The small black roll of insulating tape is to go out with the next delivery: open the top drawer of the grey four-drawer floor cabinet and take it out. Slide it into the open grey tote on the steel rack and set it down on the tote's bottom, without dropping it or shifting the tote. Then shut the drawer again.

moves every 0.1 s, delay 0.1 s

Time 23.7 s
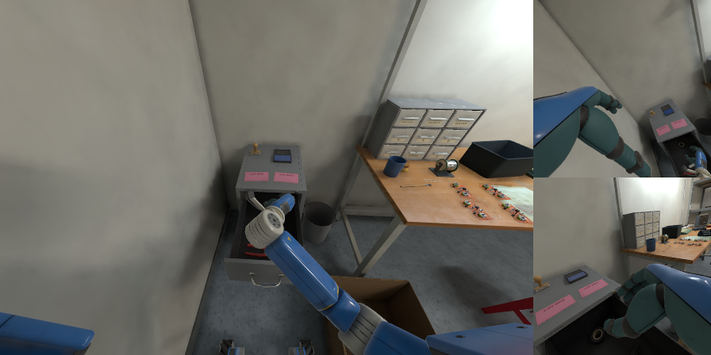C540 R505615364472564571590493542046t515516624i521577625m504578625e553624269 L478441314514597520517517403096t515512623i521394624m504394625e430465255 E500540

B559497500
B555497500
B548497501
B539498501
B525499500
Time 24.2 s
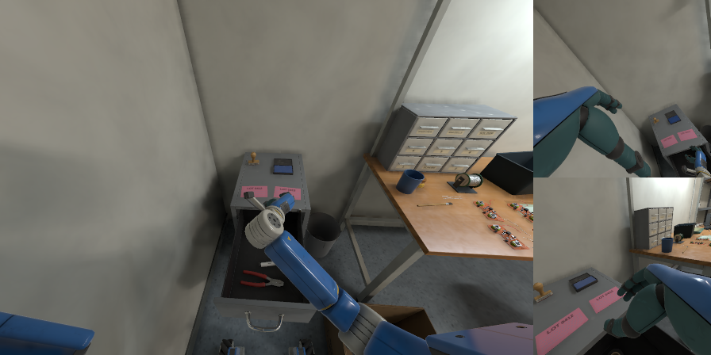C540 R505616363472565571590493542046t515516624i521577625m504578625e553624270 L478441314514597519517517403096t515512623i521394624m504394625e430464256 E500540

B511500500
hold
hold
hold
hold
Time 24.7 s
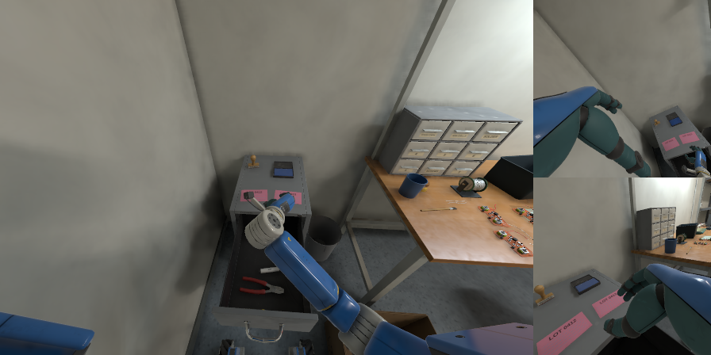C540 R505615364472564571590493542046t515516624i521577625m504578625e553624272 L478441313515597520517517403096t515512623i521394624m504394625e430464258 E500540

hold
hold
hold
hold
R500513496499499500500t500488500i500512500m500512500e512499502
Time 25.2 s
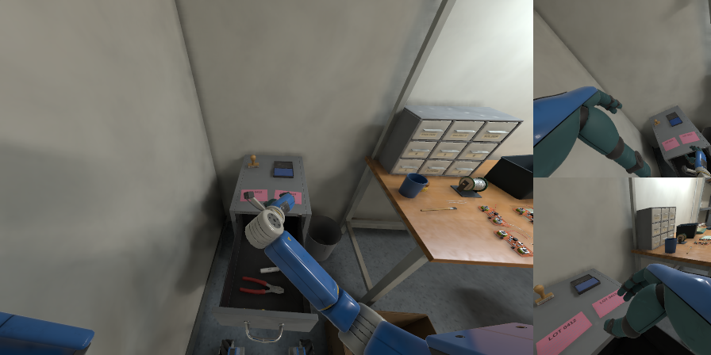C540 R505615364472564571590493542046t515516624i521577625m504578625e553624272 L478441313514597520517517403096t515512623i521394624m504394625e430464258 E500540

R499530494498498499500t500476500i500524500m500524500e518500499
R499543492497498499500t500478500i500522500m500522500e521501496
R498549490497497499500t500487499e519501495
R499552489497497499500e515503490
R499553490496497499500e508504487
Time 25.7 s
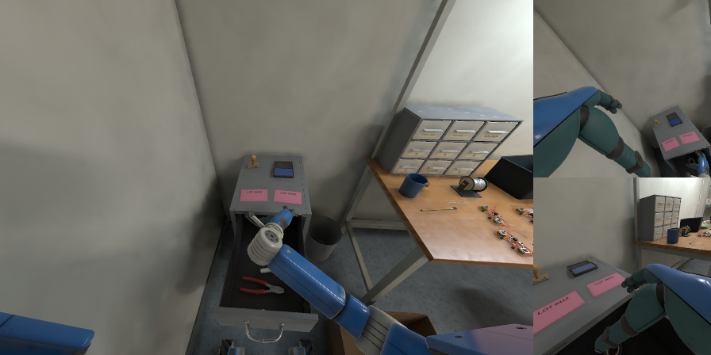C540 R504638359470568567588493546095t515492624i521602625m504602625e563624269 L478441314514597520517517403096t515512623i521394624m504394625e430464258 E500540

R499551495496497499500e502503491
R500551501496497498500e498501496 L500499499
R500547508496498498500e494500503
R501543514495499498500e490498509
R502539519495500498500e487496515
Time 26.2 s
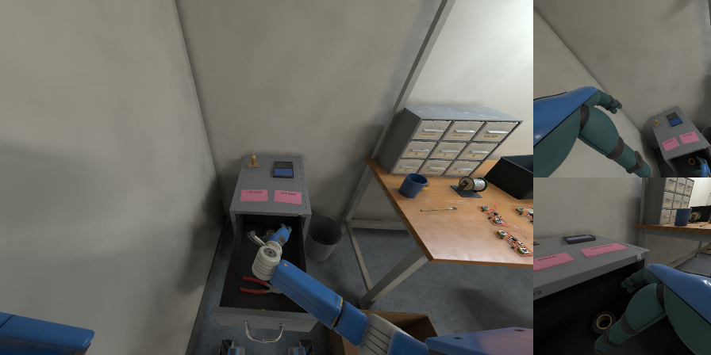C540 R504665362470574560586494550095t515492624i521602625m504602625e561625268 L478441314514597520517517403096t515512623i521394624m504394625e430464258 E500540

R502537521495500498500e484493517
R502530519496500498500e484493516
R502522514e487494513
R501511508499500500500
R501502502
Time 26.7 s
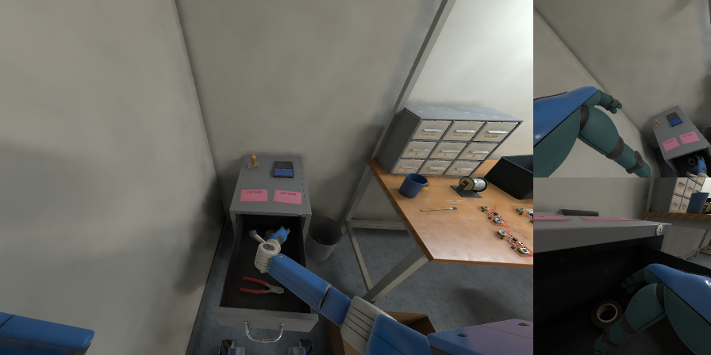C540 R505681370472578556586494551095t515492624i521602625m504602625e554622275 L478441314514597520517517403096t515512623i521394624m504394625e430464258 E500540

hold
hold
R497507505500500499500t500505500i500495500m500495500
R495516511
R494518513t500504500i500496500m500495500
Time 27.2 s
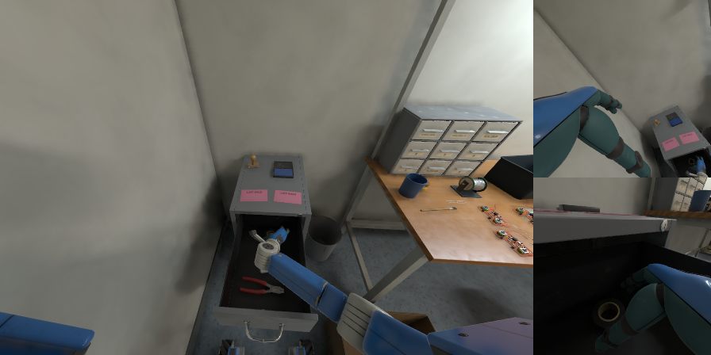C540 R504684373473579556586494551087t515496625i521597626m504599625e550621278 L478441314514597520517517403096t515512623i521394624m504394625e430464258 E500540

R495516510499500500500t500504500i500496500m500495500
R497509505t500505500i500496500m500495500
Ri500496500m500495500
Rt500504500i500496500m500495500
Rt500504500i500496500m500495500
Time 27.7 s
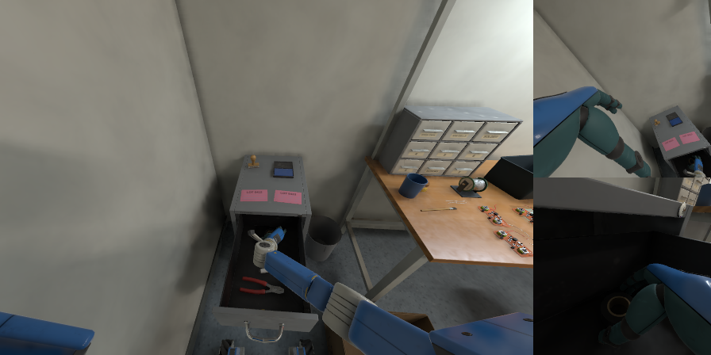C540 R503689376473579555586494551075t515502625i521592626m504593625e545619281 L478441314514597520517517403096t515512623i521394624m504394625e430464258 E500540

Rt500504500i500496500m500495500
R500499500t500504500i500496500m500495500
Rt500504500i500496500m499495500
Rt500504500i500496500m499495500
Rt500504500i500496500m499495500
Rt500504500i500496500m500495500
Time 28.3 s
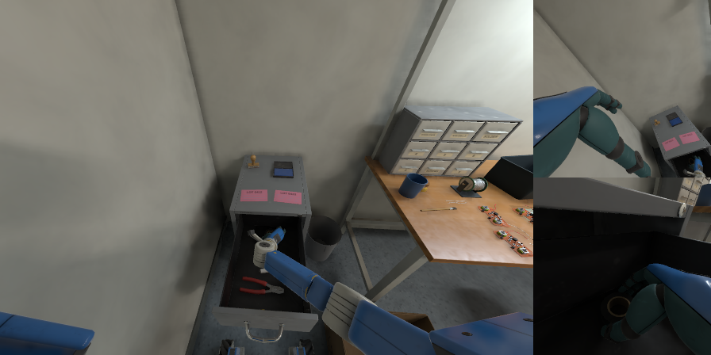C540 R503689376473579555586494551061t515509625i521584626m504587625e545618281 L478441314514597520517517403096t515512623i521394624m504394625e430464258 E500540

Rt500504500i500496500m500495500
R500498499t500499500i501500500m500495500
R500488496m499495500
R500475494t500503500i500498500m499500500
R500464489t501515499i500492499m500498500
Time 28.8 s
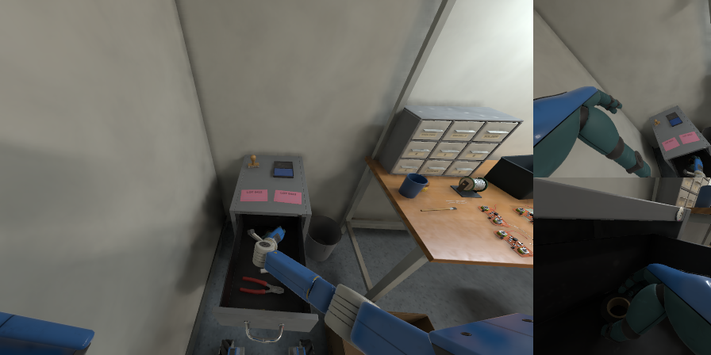C540 R503684374473579555586494551059t515509625i521583626m504583625e548620279 L478441314514597520517517403096t515512623i521394624m504394625e430464258 E500540

R499458485t501524497i499486498m501495499e522507489
R499455482t501524496i499485498m501493499e520506490
R498453479t501525496i499483498m500490499e517505490
R499453479e513504490
R498452478e510503492
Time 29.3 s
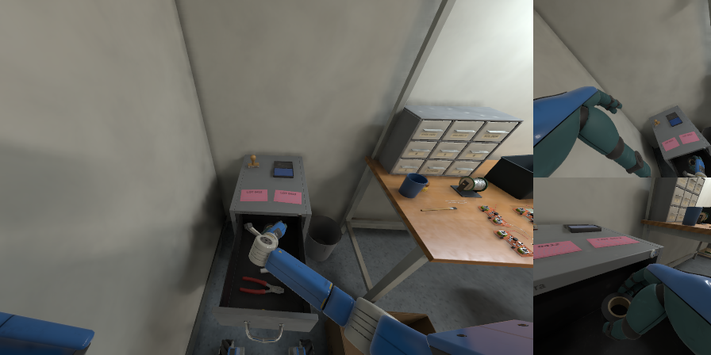C540 R502661365473579555586495551055t515512624i521581625m504583625e558623273 L478441314514597520517517403096t515512623i521394624m504394625e430464258 E500540

R499452478t502525496e508502494
R500453476501499500500e508502494
R504456473502496501500e514502491
R507459469503493502500e522502487
R512465465504491503500e531502481
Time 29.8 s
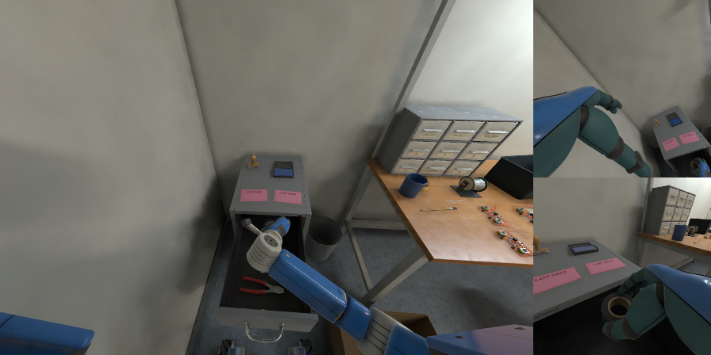C540 R503637351469577555583495555055t515512624i521581625m504583626e566625268 L478441314514597520517517403096t515512623i521394624m504394625e430464258 E500540

R517470461506488504500e540500475
R519475460507486504500e548496470
R519479463506486505500e548491470
R516483469505489504500e541489474
R511488478504492503500
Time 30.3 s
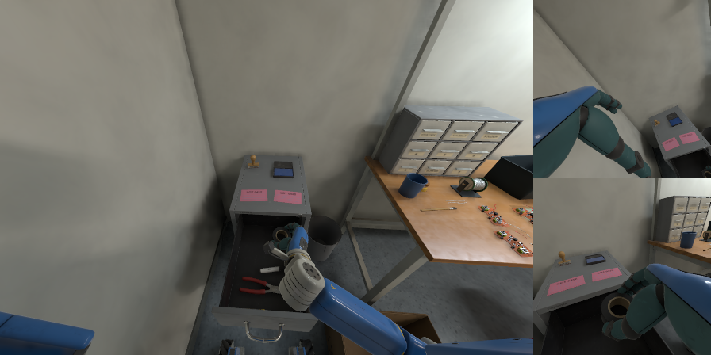C540 R512624331450568553568493573055t515512624i521581625m504583626e588622254 L478441314514597520517517403096t515512623i521394624m504394625e430464258 E500540

R505493488502495501500
hold
hold
hold
hold
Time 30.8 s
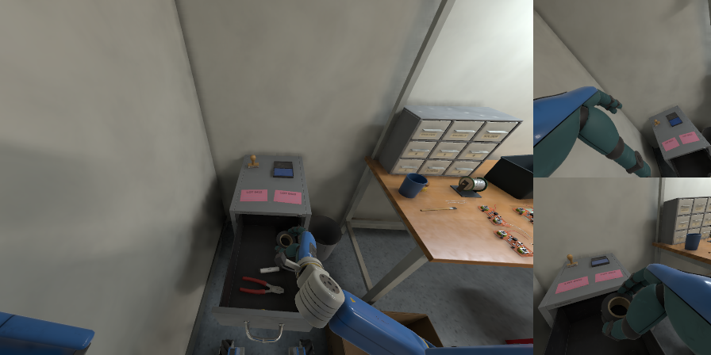C540 R513623329448568552566493575055t515512624i521581625m504583626e593620251 L478441314514597520517517403096t515512623i521394624m504394625e430464258 E500540

hold
B498500500
B493500499
B485501499
B477502498
B469502497
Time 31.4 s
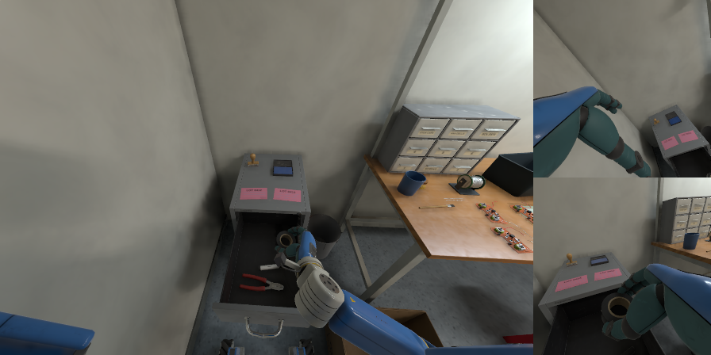C540 R513623328448568552566493575055t515512624i521581625m504583626e592620250 L478441314514597519517517403096t515512623i521394624m504394625e429464257 E500540

B462502496
B455503496
B450504495
B444504495
B439504494
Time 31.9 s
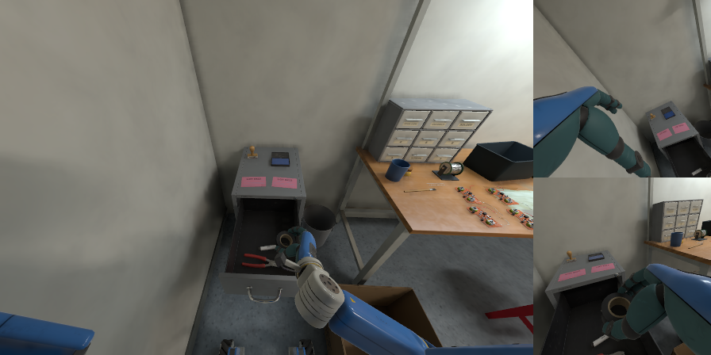C540 R513623328448568552566493575055t515512624i521581625m504583626e592620250 L478441314514597519517517403096t515512623i521394624m504394625e430464257 E500540

B435504494
B433505494
B430505493
B429505493
B429505493
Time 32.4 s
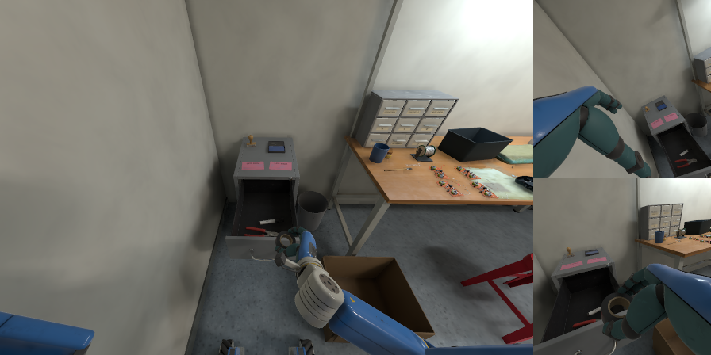C540 R513623329448568552566493575055t515512624i521581625m504583626e592620251 L478441314514597520517517403096t515512623i521394624m504394625e430464258 E500540

B430505493
B431505493
B434504494
B437504494
B443504495
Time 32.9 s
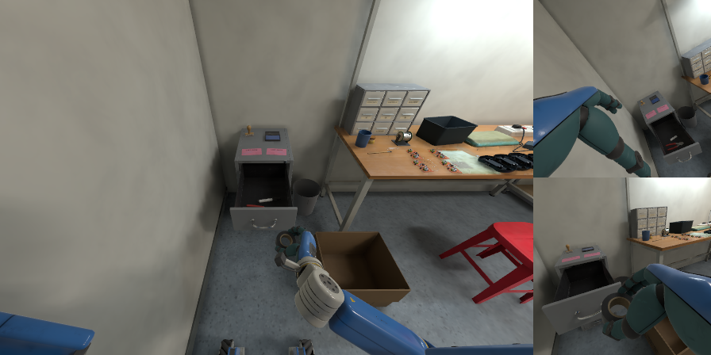C540 R513623329448567552566493575055t515512624i521581625m504583626e593620252 L478441314514597520517517403096t515512623i521394624m504394625e430465259 E500540

Rt501525496m501491498 B447504495
B452503495
B459503496
B466502497
B473502498
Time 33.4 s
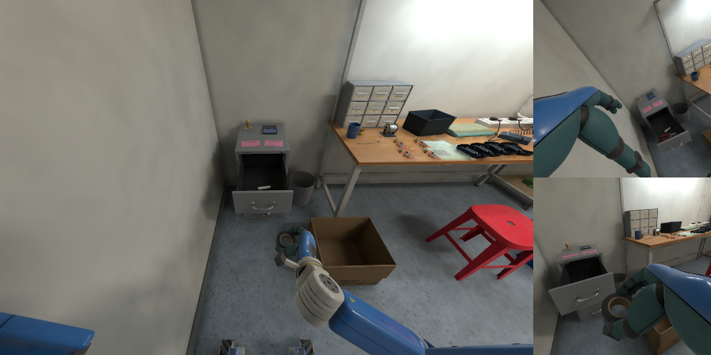C540 R513623329448567552566493575055t514512624i521581625m504583625e593620252 L478441314514597520517517403096t515512623i521394624m504394625e430465259 E500540

B480501498
B489501499
B497499498
B502495493
B505488485
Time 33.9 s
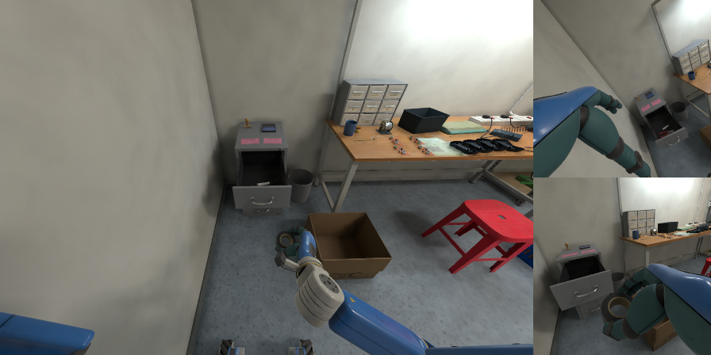C540 R513623329448568552566493575055t514512624i521581625m504583625e593620251 L478441314515597520517517403096t515512623i521394624m504394625e431465259 E500540

R502500500500500501500 B506480475
B508473465
B511466456
B513460448
B513454440
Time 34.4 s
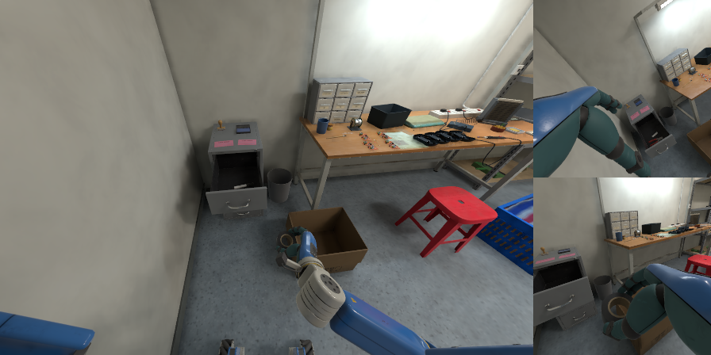C540 R514623329448567552566493575055t514512624i521581625m504583625e591620252 L478441314515597520517517403096t515512623i521394624m504394625e429464256 E500540

B514450434
B516446429
B516443426
B516440422
B517439420
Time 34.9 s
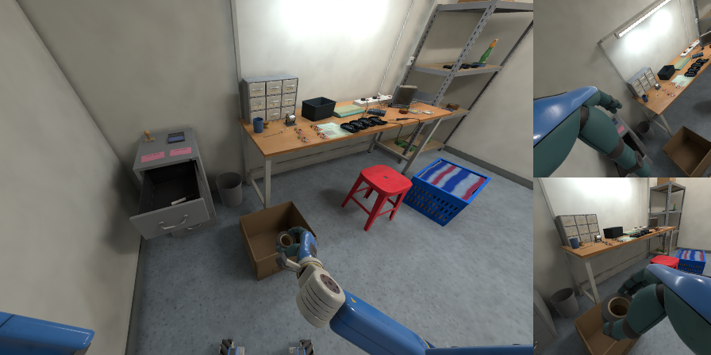C540 R514623329448567552566493575055t514512624i521581625m504583625e594620250 L478441314515597519517517403096t515512623i521394624m504394625e431464258 E500540

B517439420
B517439421
B516440422
B516443426
B515447430
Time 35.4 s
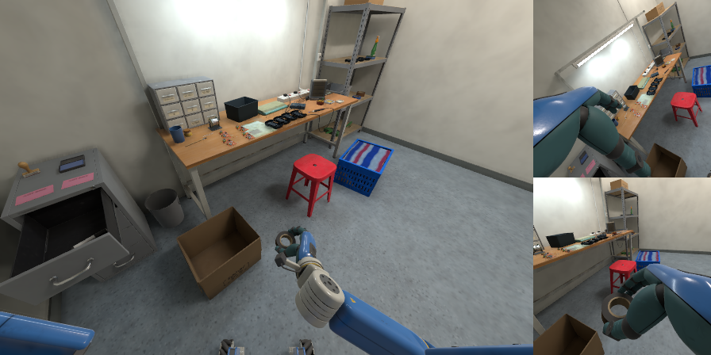C540 R513623329447567552566494575055t514512624i521581625m504583625e592620250 L478441314514597519517517403096t515512623i521394624m504394625e429464257 E500540

B514451436
B512456443
B511463451
B510470459
B508476468
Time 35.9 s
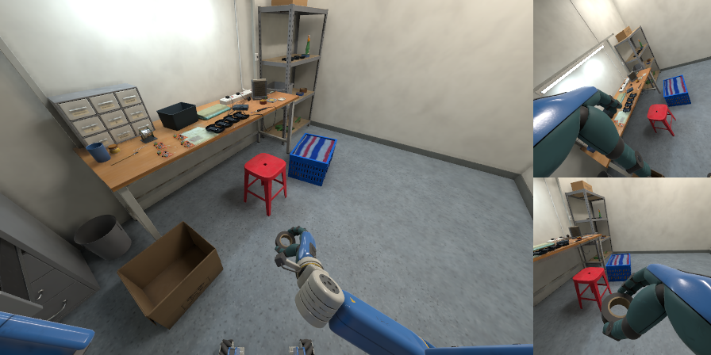C540 R512623329447567552566494575055t514512624i521581625m504583625e591620251 L478441314514597520517517403096t515512623i521394624m504394625e428464258 E500540

B505483478
Rt503525496 B503491488
hold
hold
hold
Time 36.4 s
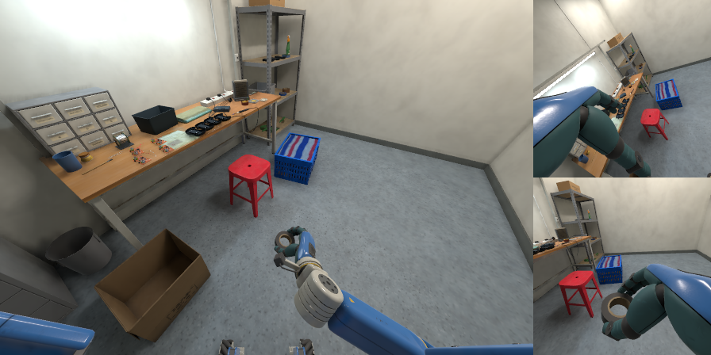C540 R512623329447567552566494575055t515512625i521581625m504583625e591620251 L477441314514597520517517403096t515512623i521394624m504394625e428465258 E500540

hold
hold
hold
hold
hold
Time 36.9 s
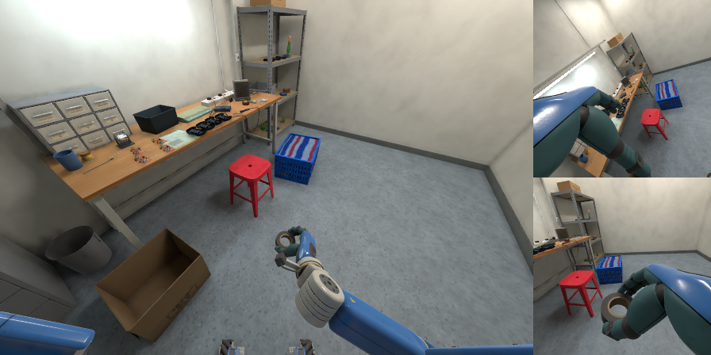C540 R513623329447567552566494575055t515512625i521581625m504583625e592620251 L478441314514597520517517403096t515512623i521394624m504394625e430464258 E500540

hold
hold
L500500501
L504503507499500498500
L508508516498501496500
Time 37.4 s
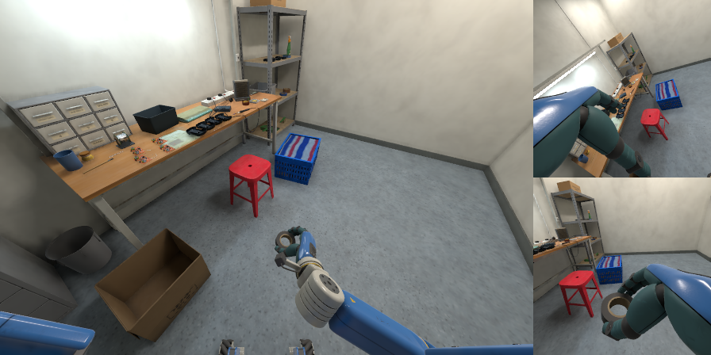C540 R513623329448567552566493575055t515512625i521581625m504583625e593620251 L478442315515597519518516403096t515512623i521394624m504394625e430465259 E500540

L513513526498501493500
Rt501525496 L516520535496501490500
L520526542494501487500
L524533547493501485500
L526539550491500482500
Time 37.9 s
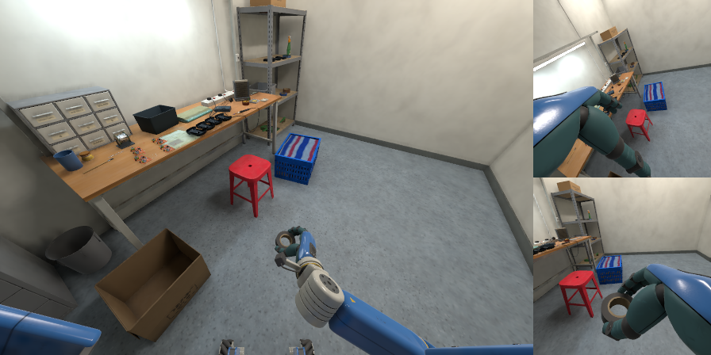C540 R513623329448567552566493575055t515512625i521581625m504583625e593620251 L489454335534593510518504402096t515512623i521394624m504394625e428470272 E500540

L528545551489499479500
L528550551487498476500
L528554548485497473500
L527557546482495471500
L524559543479493470500
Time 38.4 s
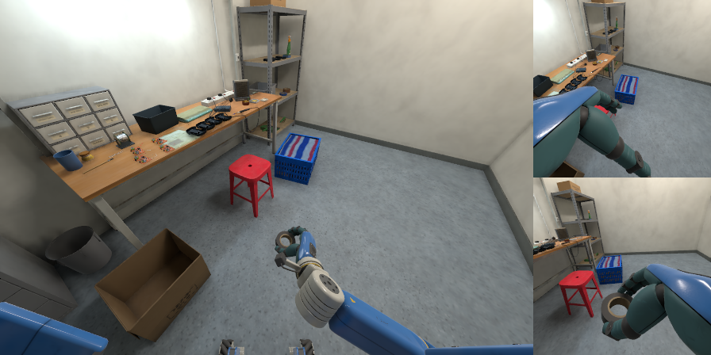C540 R513623329447567552566493575055t515512625i521581625m504583625e592620251 L506481361572569491517470406096t515512623i521394624m504394625e423485293 E500540

L521559538477491470500
L517558533476489470500
L513557530475488470500
L508555527474487471500e484551524
L503552524474487472500
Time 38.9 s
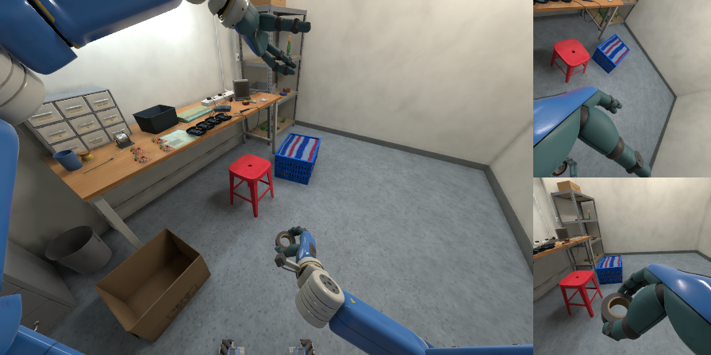C540 R513623329447567552566493575055t515512625i521581625m504583625e593620250 L516510379598516489504426433096t515512623i521394624m504394625e415509308 E500540

L499550521474486474500
L496545518475486476500
L494540515477487479500
L492537512480489482500
L492532510483490485500e491533502
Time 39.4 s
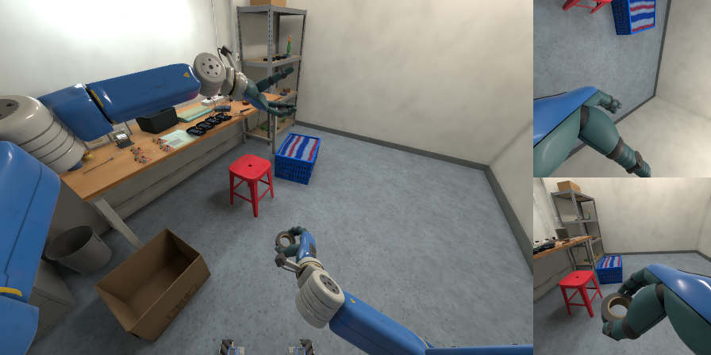C540 R513623329447567552566493575055t515512625i521581625m504583625e593620250 L513535391594472518477407472096t515512623i521394624m504394625e408530312 E500540

L492526507486492488500
L494519505489494490500
L496511502493496494500
L498504500497498497500
L499500499
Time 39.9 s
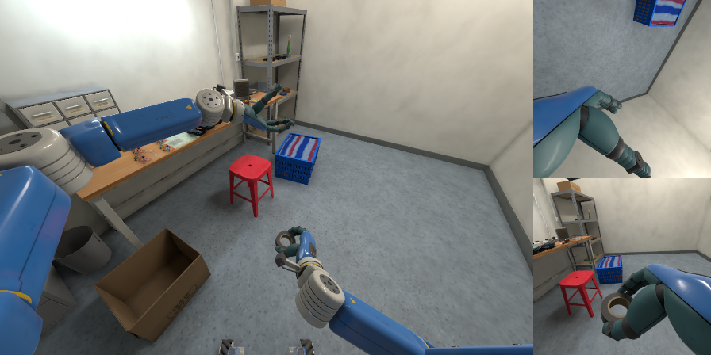C540 R513623329448567552566493575055t515512625i521581625m504583625e593620250 L510543394588463531467407483096t515512623i521394624m504394625e405539312 E500540

hold
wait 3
L501498498
Rt500525496m501490498 L501497497
hold
hold
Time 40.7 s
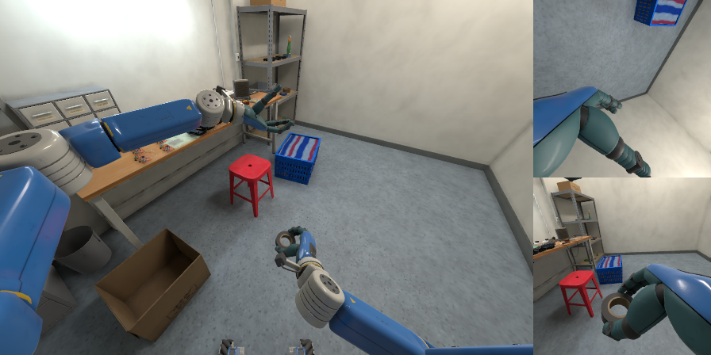C540 R513623329448567552566493575055t514512624i521581625m505583625e593620250 L510542394588463531467407483096t515512623i521394624m504394625e405539312 E500540

hold
hold
L501500499499499499500
L502502498497499497500
L504506497494498494500
L505509496491497491500
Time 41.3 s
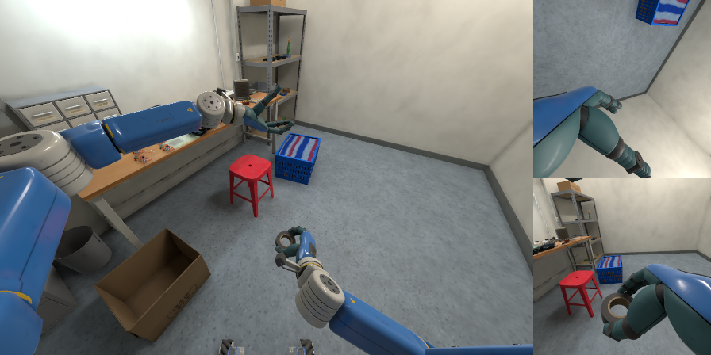C540 R513623329448567552566493575055t514512624i521581625m505583625e593620250 L511544394585461534463408487096t515512623i521394624m504394625e405541312 E500540

L506512496488496488500e500523502
Rt503525496 L506515495485496485500
L505518495483495482500
L503519495480493480500
L502522494477492478500
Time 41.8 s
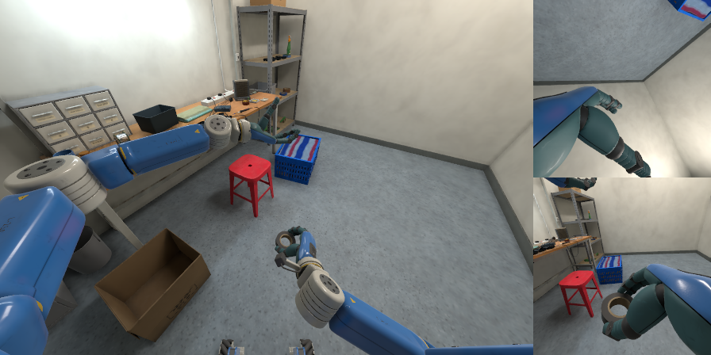C540 R513623329448567552566493575055t515512625i521581625m505583625e593620250 L513553393568451555438422508096t515512623i521394624m504394625e404555312 E500540

L499524493474491476500
L495528493471490473500
L489530493469488471500
L484533492467487469500e501554478
L479536491466486467500e501553473
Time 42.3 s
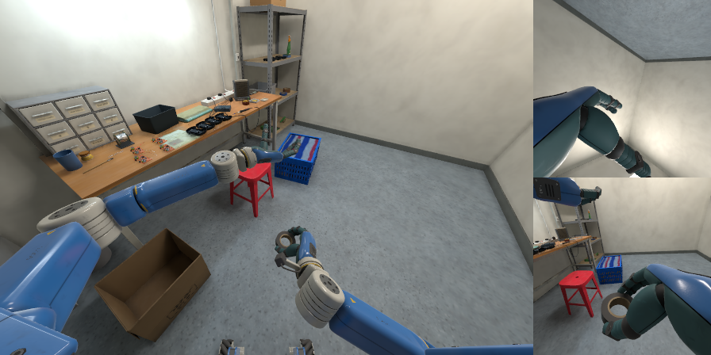C540 R513623329447567552566493575055t515512625i521581625m505583625e593620250 L506571391526471592404480521096t515512623i521394624m504394625e404579304 E500540

L474540489464485465500
L470544487463483464500
L465547484463481464500e504549458
L461551479463480464500e504544454
L459552474463478464500e505541450
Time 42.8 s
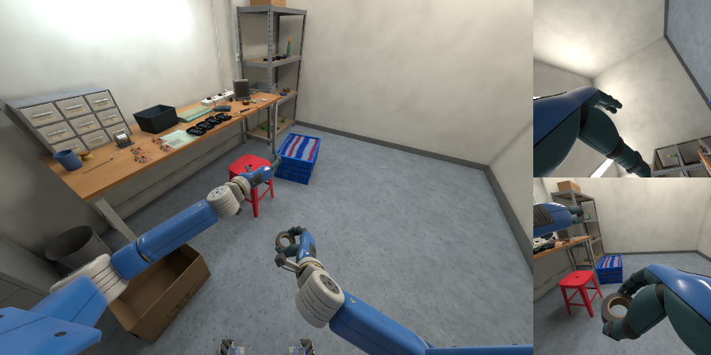C540 R513623329447567552566493575055t515512625i521581625m505583625e593620250 L487600382493534594414546477096t515512623i521394624m504394625e405606284 E500540

L457555468464476463500e507539446
L456554462466474465500e508534443
L456553457467473467500e510528441
L457551452468472468500e512522441
L460548447470471470500e512517442
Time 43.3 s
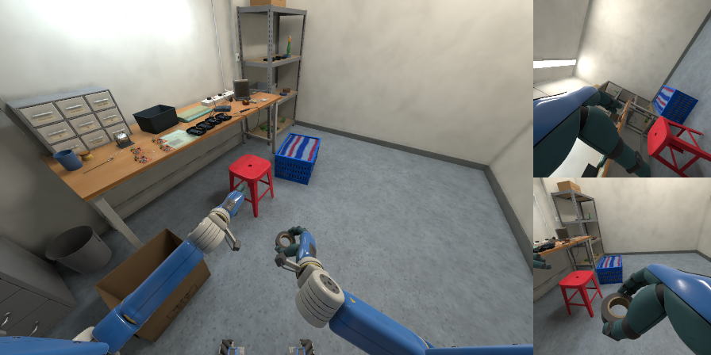C540 R513623329447567552566493575055t515512625i521581625m505583625e593620251 L463631358497586550477548415096t515512623i521394624m504394625e409622253 E500540

L461544443471470473500e513513442
L464538442474471476500e514507445
L468533440476471479500e514503448
L471528440478472482500e514500452
L474524442479473484500e514497456
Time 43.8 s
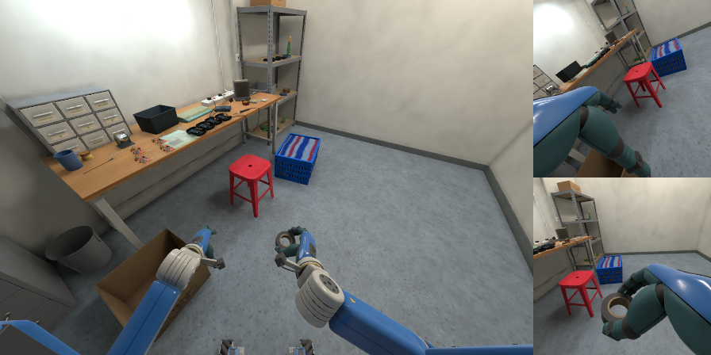C540 R513623329448567552566493575055t515512625i521581625m505583625e593620251 L448649328519597514535507407096t515512623i521394624m504394625e416626223 E500540

L478519446481476487500e514495461
L482514449483478489500e513494466
L485510453485480492500e511493470
L488507460488483494500e509493475
L490504467490486495500e508493480
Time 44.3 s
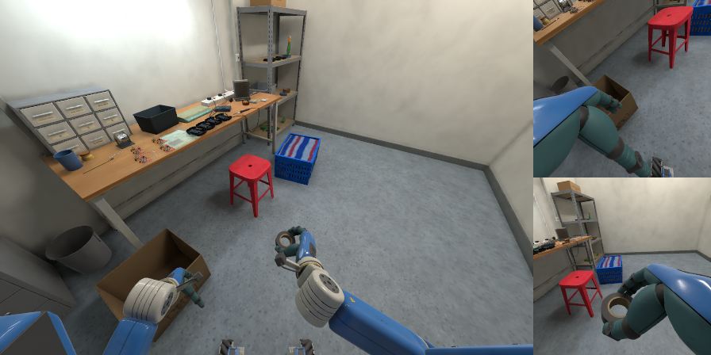C540 R513623329448567552566493575055t515512625i521581625m505583625e593620251 L438657300537593496568470433096t515512623i521394624m504394625e423622204 E500540

L493503474492489496500e507495485
L495501481494492498500e505496490
L497500488496495499500e502498494
L499499495
hold
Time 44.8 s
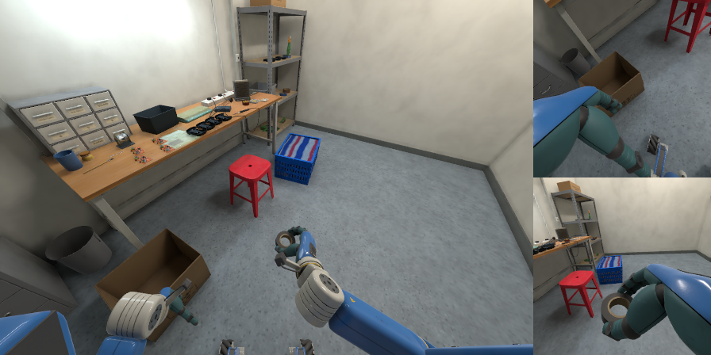C540 R513623329448567552566493575055t515512625i521581625m505583625e593620251 L436658292541591493574463443096t515512623i521394624m504394625e425620199 E500540

L500499500
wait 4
L500499500
hold
L500499500
hold
hold
hold
B502498500
B506496500
B510494500
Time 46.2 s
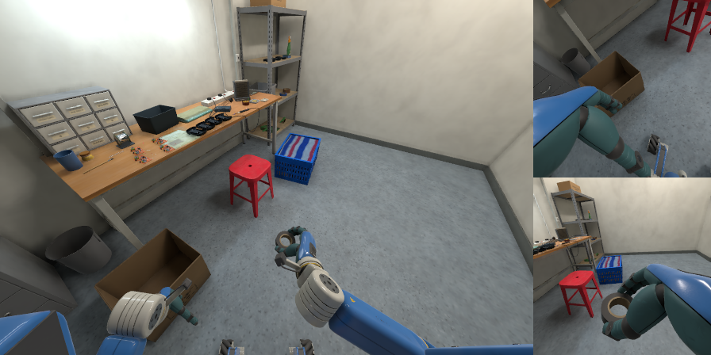C540 R513623329448567552566493575055t515512625i521581625m505583625e593620252 L437658293541591493574463443096t515512623i521394624m504394625e426620200 E500540

B513493500
B515491499
B519488499
B522486500
B526484500
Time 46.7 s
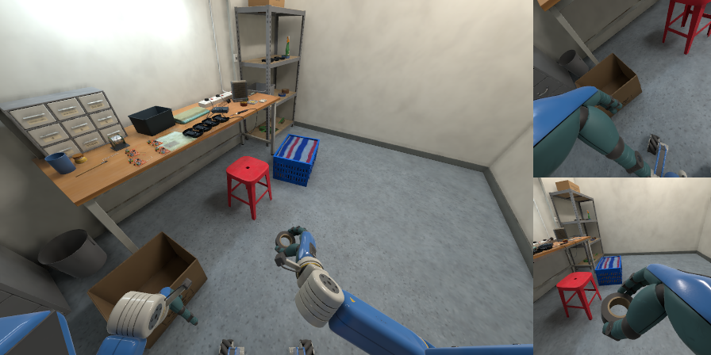C540 R513623329448567552566493575055t515512625i521581625m505583625e593620252 L437658293541591493574463443096t515512623i521394624m504394625e425620200 E500540

B528483499
B531481499
B535479499
B537477499
B540476499
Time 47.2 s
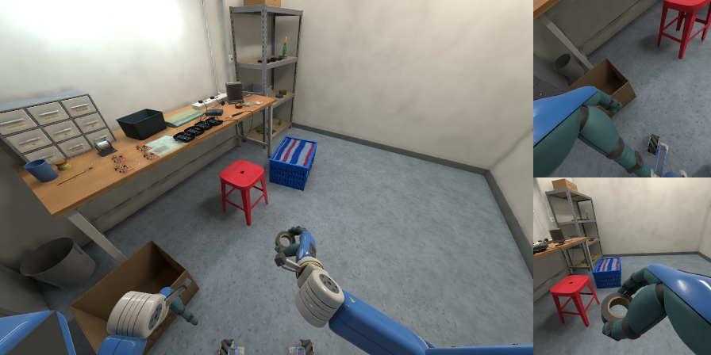C540 R513623329448567552566493575055t515512625i521581625m505583625e594620253 L437658293541591493574463443096t515512623i521394624m504394625e427620202 E500540

L501499500 B542474499
Rt503525496m500490497 B545472499
B548471499
B550470499
B552468499
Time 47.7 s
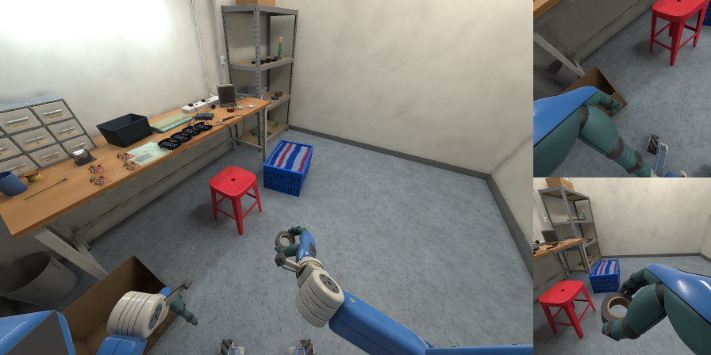C540 R513623329448567552566493575054t516512625i521581625m504582625e595620254 L436658293541591493574463443096t515512623i521394624m504394625e427620203 E500540

B554467499
B555467499
B557465498
B558464498
B559464499
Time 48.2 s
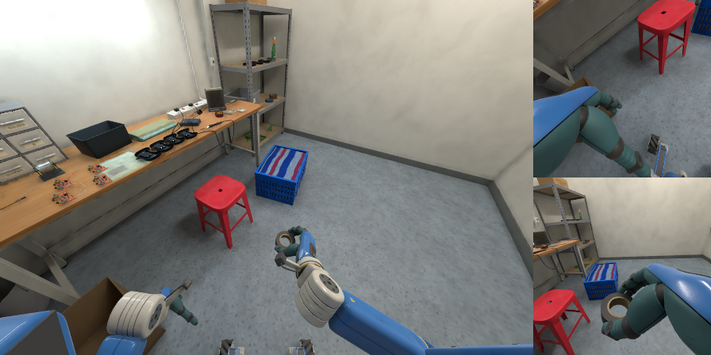C540 R513623329448567552566493575054t516512625i521581625m504582624e595620254 L437658293541591493574463443096t515512623i521394624m504394625e427620203 E500540

B561463499
B563461498
Rt500525496m500491498 B563461498
B563461499
B564461499
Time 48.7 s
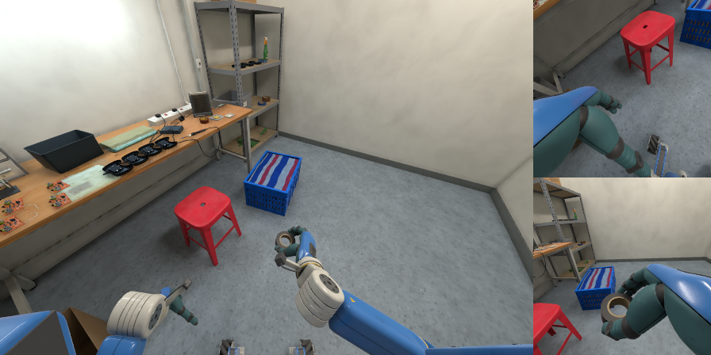C540 R513623329448567552566493575054t516512625i521581625m504582624e595620254 L436658293541591493574463443096t515512623i521394624m504394625e427620203 E500540

B565460498
B566460498
B565460499
B564461499
B563461498
